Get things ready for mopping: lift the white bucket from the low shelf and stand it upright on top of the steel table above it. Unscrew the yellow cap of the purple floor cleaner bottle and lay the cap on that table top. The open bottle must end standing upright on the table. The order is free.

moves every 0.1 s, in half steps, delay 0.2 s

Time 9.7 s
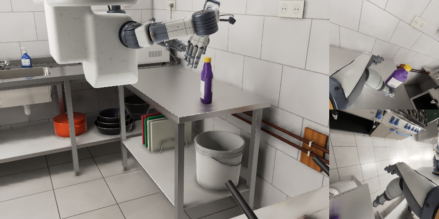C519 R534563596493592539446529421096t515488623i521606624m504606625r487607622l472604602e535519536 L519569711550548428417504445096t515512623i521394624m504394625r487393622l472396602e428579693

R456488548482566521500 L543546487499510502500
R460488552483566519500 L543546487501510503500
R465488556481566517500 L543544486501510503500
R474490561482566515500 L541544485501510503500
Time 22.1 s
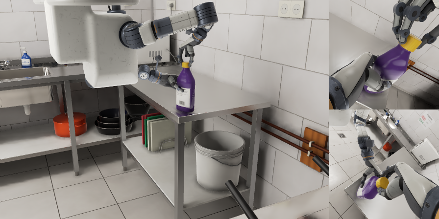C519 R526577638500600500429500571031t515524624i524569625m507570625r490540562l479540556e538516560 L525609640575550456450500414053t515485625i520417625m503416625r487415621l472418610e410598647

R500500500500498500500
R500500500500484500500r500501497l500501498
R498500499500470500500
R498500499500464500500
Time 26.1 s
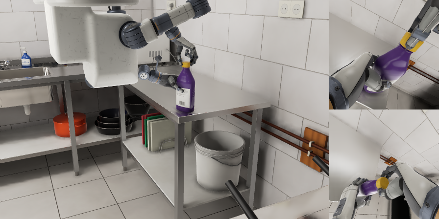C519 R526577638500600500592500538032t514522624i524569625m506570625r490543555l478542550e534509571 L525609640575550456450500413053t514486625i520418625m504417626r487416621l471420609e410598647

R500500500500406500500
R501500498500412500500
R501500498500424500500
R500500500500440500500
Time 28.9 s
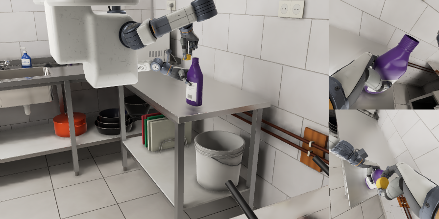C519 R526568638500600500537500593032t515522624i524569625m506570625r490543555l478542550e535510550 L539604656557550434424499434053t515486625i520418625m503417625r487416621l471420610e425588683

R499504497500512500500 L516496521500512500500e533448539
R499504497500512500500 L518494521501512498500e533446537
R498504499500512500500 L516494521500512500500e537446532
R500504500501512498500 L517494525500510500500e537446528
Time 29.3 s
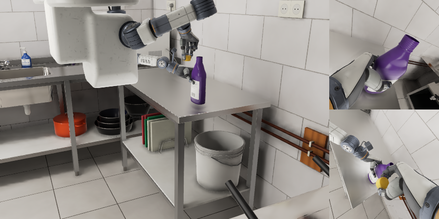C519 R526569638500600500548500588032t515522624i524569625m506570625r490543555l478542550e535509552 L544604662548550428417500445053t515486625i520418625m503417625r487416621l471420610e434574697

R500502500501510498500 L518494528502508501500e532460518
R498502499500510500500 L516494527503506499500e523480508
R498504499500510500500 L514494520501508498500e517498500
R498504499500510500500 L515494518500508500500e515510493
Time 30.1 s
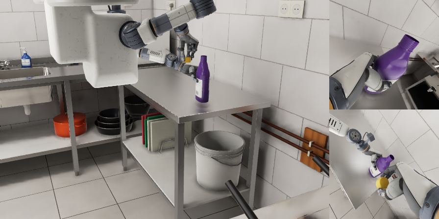C519 R527571639500600500562500579032t515522624i524569625m506570625r490543555l478542550e535507556 L551604671537550422409500458053t515486625i520418625m503417625r487416621l471420610e445566701

R498532499500530500500 L525506530500516500500
R498550499500536500500 L524506528500516500500
R500560500500536500500e502518554 L517506519500512500500
R498568499500536500500 L507506509
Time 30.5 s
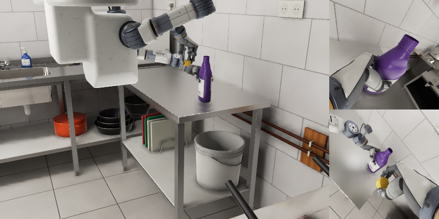C519 R526578639500600500578500563032t515522624i524569625m506570625r490543555l478542550e535509564 L556606676527550418405499469053t515486625i520418625m503417625r487416621l471420610e455570696

R498570499500538500500 L501508503
R497572501500538500500 L499506502
R499574502501536498500 L499502502
R500572500501536498500
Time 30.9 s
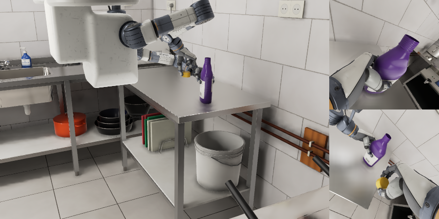C519 R526593639499600500592501539032t515522624i524569625m506570625r490543555l478542550e536517576 L557608678525550417404500471053t515486625i520418625m503417625r487416621l471420610e458571694

R500572500500536500500 Lt503456485m501512498l500501500
R499574502500536500500e497576533
R498574499500538500500e493584527 L500500500500502500500e498498499
R498572499502536501500 Le503504497
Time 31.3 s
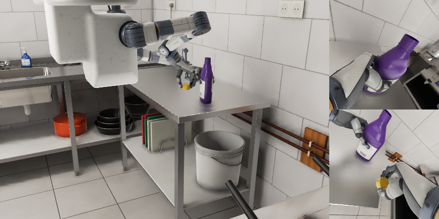C519 R526610639500600500599500513032t515522624i524569625m506570625r490543555l478542550e535530586 L557608678525550417404500471053t515486625i520418625m504417625r487416621l471420610e458571694

R500566500500532500500 L500500500500500500500
R500558500500526500500t503517496i498491498
R500550500500518500500
R500542500500512500500e490542503
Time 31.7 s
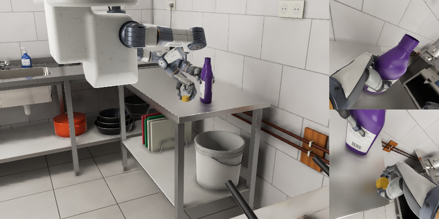C519 R526624639499600500599501488032t515522624i524569625m506570625r490543555l478542550e532544591 L557608678525550417404500471053t515486625i520418625m504417625r487416621l471420610e459572694

R500532500e494542494
R500524500e496530494
R500518500
R500514500t500517496
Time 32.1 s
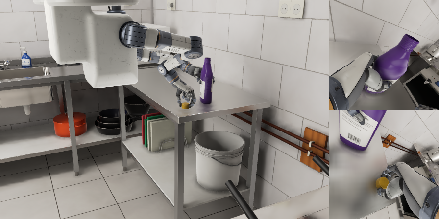C519 R526632639499600500598501483032t516522624i524569625m506570625r490543555l478542550e530552591 L557608678525550417404500471053t515486625i521418625m504417625r487416621l471420610e458572694

R500508500
hold
hold
hold
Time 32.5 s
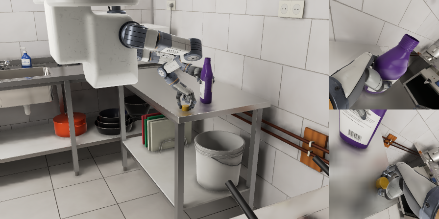C519 R526634639500600500599500483032t516522624i524569625m506570625r490543555l478542550e529553591 L557608678525550417404500471053t515486625i521418625m504417625r487416621l471420610e458572694

Rt500509499i499495499m500496499 L501502498t500477496i501513499m500506500r500503500
R500500500t501500500i500499500m500499500 Lt499500500i500501500m500501500r500501500l500500501
Rt500498500i500502500m500502500 Lt500502500i500498500m500498500r500498500l500498500
Rt500496500i500504500m500505500 Lt500503500i500495500m500496500r500495500l500497500
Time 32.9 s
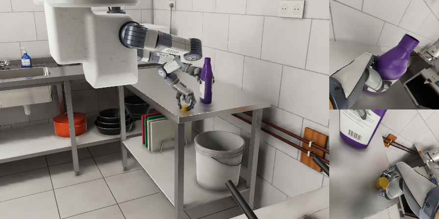C519 R526634639499600500599500483033t515522624i524569625m506570625r490543555l478542550e529553591 L557608678525550417404500471054t515487625i521418625m504417626r487416621l471420610e458572694

Rt499494500i500508500m500508500r500499502l500499501 Lt501511499i500489500m500489500r500490500l500490499
Rt499495500i500507500r500499503l500499503 L500502500t501521498i500483500m500481500r500482500l500483496
Rt500498500m501503500r500498507l501498506 Lt500516499i500488500m500487500r500488500l501487496
Rr500498506l501499504 Lt500506500i500496500m500497500r500497500l501493497
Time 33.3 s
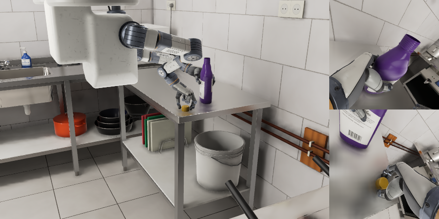C519 R526634639499600500599500483045t515516624i524576625m506577625r490542556l477541551e529553591 L557609677525550417404500471072t515496624i521409626m504409626r487408622l471412609e459572694

Rr500500502 Lt499498501
Rr500500502l500500502 Lt500497501m500502500
R500496500r500500502 L498498506t500498500
R500486500 L495496515
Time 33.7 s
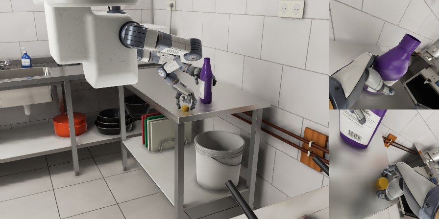C519 R526634639499600500599500483048t515515624i524578625m507578625r490541562l478540556e529553591 L557609678525550417404500471090t515506624i521401626m504401626r487401622l472402606e459572694

R503472499502502501500r500500502l501500502 L491492531
R506460496r500500502 L487488548
R518456485504506501500t500488500i500512500m500512500 L479486560
R535458474505514504500t500477500i500523500m500524500l500499501 L469484570503502499500
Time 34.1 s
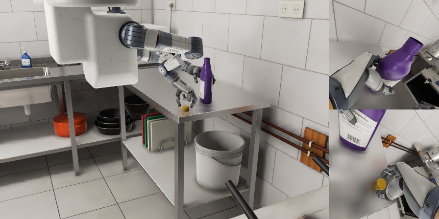C519 R526630639499600501598501482048t515515624i524578625m507578625r490540565l478540558e530551591 L555608682525550417404500471089t515505624i521401626m504401626r487401622l472402606e458571694

R553468457511522506500t500475499i500524499m500526500 L453484568506502494500t500494500i500504499m500504499r500505500l501504502
R569480442514530509500 L436486562512502489500e450488527
R578486430518536510500 L418492552515504486500t500495500i500504500m500505500r500505500l500504502e426490529
R580488422520540509500i500501500 L400496543521506484500t500495501i500503501
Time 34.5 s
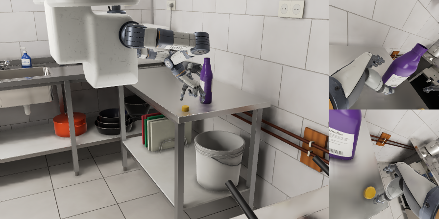C519 R535622632496600507595506470096t515491624i524603625m507603626r490540566l478539559e536545582 L547604697526552419404504472083t515502624i521404625m504404625r487404622l472404606e456569697

R578486417523540508500 L391500533524508481500t500486500i500508501m500504500
R573484413525540507500t500499500 L388500530524508479500t499500500i500502500m500501500
R567480411526540505500 L388504524525506477500t500504499
R563476406527542503500 L383510520527508478500
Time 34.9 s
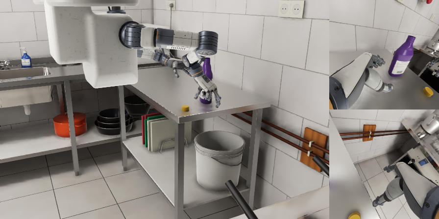C519 R552619615494597524582519446096t515488623i524604625m507607625r490540566l478539559e540542558 L525604706530561427405521478067t515491625i521411626m504408625r487407622l472406608e436567702

R552476412525538500500 L392514511524508479500t500503500
R539478427523532500500 L410516502522506480500e436466494
R532480435522528499500 L420520499519506483500e450470493
R527480435520526498500 L424522494519506483500e451492483
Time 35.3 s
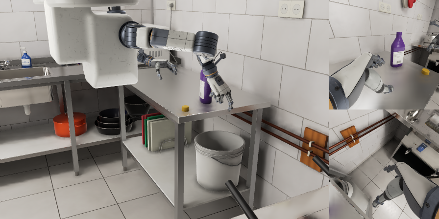C519 R565614597502590544563533429096t515487623i524604625m507607625r490540566l478539559e536540534 L502606710538569439409540489075t515498624i521409626m504408625r487407622l472406608e415562702

R524478432520528498500 L422528487521506484500e447508471
R521476433520528497500 L422530481521506484500e446522460
R520474433521528495500 L416538473524506481500e443544440
R518476432521528495500 L409546464527508478500e444564419
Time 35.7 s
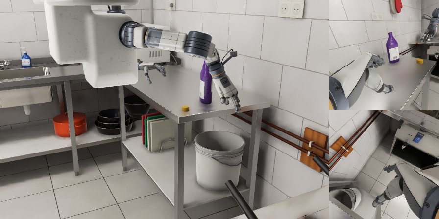C519 R571608583514582556548544424096t515488623i524604625m507607625r490540566l478539559e528538519 L486611709545572448415553499075t515498625i521409626m504408625r487407622l472406608e404559698

R513480445518522496500 L406552454528508476500e453572405
R510486461513516498500 L409558447528508476500e467568401
R507490481506508500500 L421556447526508480500e480546419
R503496492 L434550451521506484500
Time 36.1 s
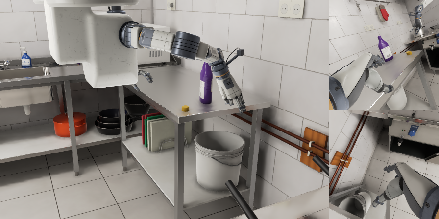C519 R575603569528572564535554424096t515488623i524604625m507607625r490540566l478539559e515537506 L464623700557573462427566518075t515498625i521409626m504408625r487407622l472406608e390574676

L451538464515506488500
L468524476512504491500
L484514486506502496500
hold
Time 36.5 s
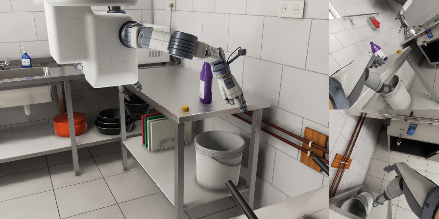C519 R575602568529571564534555424096t515488623i524604625m507607625r490540566l478539559e514537505 L453631692564571470435570529075t515498625i521409626m504408625r487407622l472406608e388578666

L500502500500502500500
hold
hold
hold
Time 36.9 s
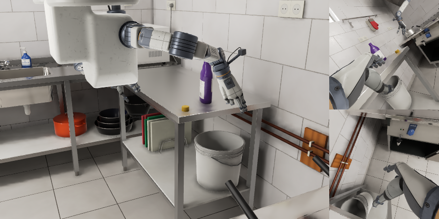C519 R575602568529571564534555424096t515488623i524604625m507607625r490540566l478539559e515537505 L452632691564571470436571530075t515498625i521409626m504408625r487407622l472406608e388579666

R500504500 L502502501
R500510500e500510500 L502508501e497508501
R500520500e500520500 L500518500e497518501
R500526500e500530500 L498528499e498528499
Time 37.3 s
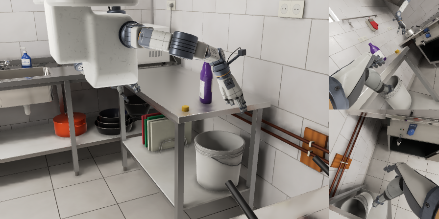C519 R575603568529571564534555424096t515488623i524604625m507607625r490540566l478539559e515538505 L452633691564571470436571530075t515498625i521409626m504408625r487407622l472406608e388579666

R500536500e500536500 L500536500e498536499
R500544500501502498500e500544500 L500544500e500544500
R500550500e502548501 L500550500e504548499
R500550500500500500500e502544501 L500550500e506546500
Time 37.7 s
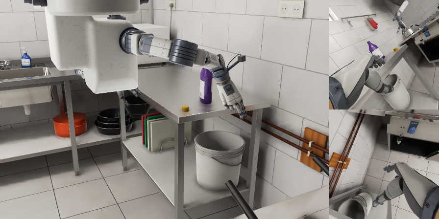C519 R575611568529571564534555423096t515488623i524604625m507607625r490540566l478539559e515545505 L452641691564571470436571530075t515498625i521409626m504408625r487407622l472406608e388587667

R502548501e503542503 L500548500e504544501
R500544500e502542501 L500544500e500542500
R500540500e500542500 L500542500e498542499
R498542499e500544500 L500542500e498542499
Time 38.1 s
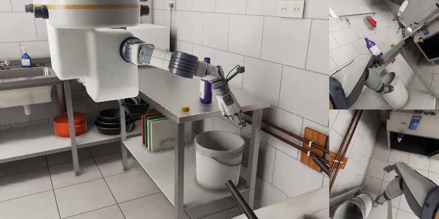C519 R575622568529571564534555423096t515488623i524604625m507607625r490540566l478539559e515555506 L452652691564571470436571530075t515498625i521409626m504408625r487407622l472406608e389597667

R500542500e500544500 L500542500e500542500
R500544500e500542500 L500544500e502542501
R500542500e500542500 L500542500e500542500
R500540500e500542500 L500542500e498542499
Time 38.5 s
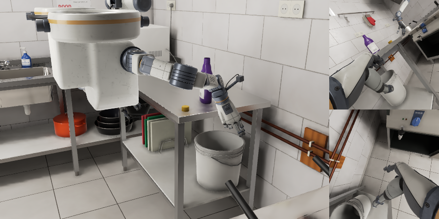C519 R575631568529571564534555423096t515488623i524604625m507607625r490540566l478539559e515564505 L452661691564571470436571530075t515498625i521409626m504408625r487407622l472406608e389607667

R500542500e500544500 L500544500e498542499
R500546500e500544500 L500544500e500544500
R500542500e500542500 L500540500e499542497
R500540500e500542500 L500540500e499540497
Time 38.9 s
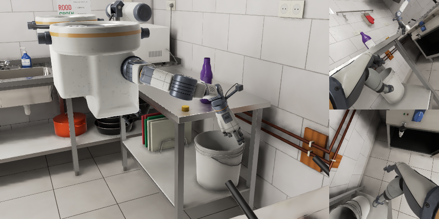C519 R575641568529571564534555423096t515488623i524604625m507607625r490540566l478539559e515574505 L452671691564571470436571530075t515498625i521409626m504408625r487407622l472406608e389616667

R500542500e500542500 L500542500e500540500
R500542500e500542500 L500542500e500542500
R500540500e500542500 L500540500e498542499
R500542500e500542500 L500544500e500542500
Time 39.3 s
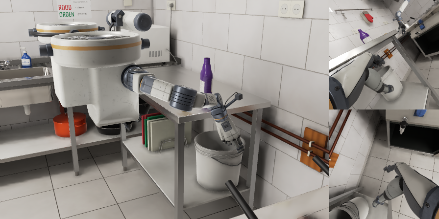C519 R575650568529571564534555423096t515488623i524604625m507607625r490540566l478539559e515583505 L452680691564571470436571530075t515498625i521409626m504408625r487407622l472406608e389625667

R500544500e500542500 L500544500e500542500
R500542500e500542500 L500542500e500542500
R500542500e500544500 L500542500e500542500
R500542500e500542500 L500540500e500542500
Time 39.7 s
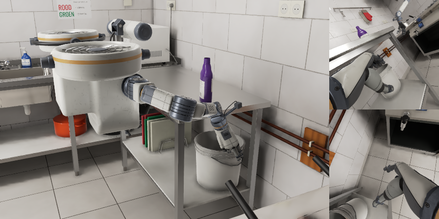C519 R575659568529571564534555423096t515488623i524604625m507607625r490540566l478539559e515592505 L452689691564571470436571530075t515498625i521409626m504408625r487407622l472406608e389635667

R500536500e500540500 L500536500e496538499
R500528500e497540497 L498530499e491534497
R500518500e497528497 L500520500e492524497
R500508500
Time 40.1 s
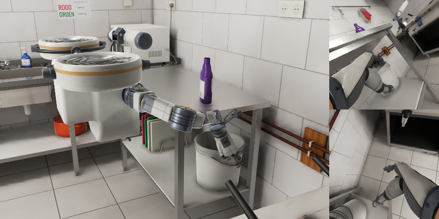C519 R575667568529571564534555423096t515488623i524604625m507607625r490540566l478539559e515601505 L452697691564571470436571530075t515498625i521409626m504408625r487407622l472406608e388643667

R500504500
hold
L500502500
hold
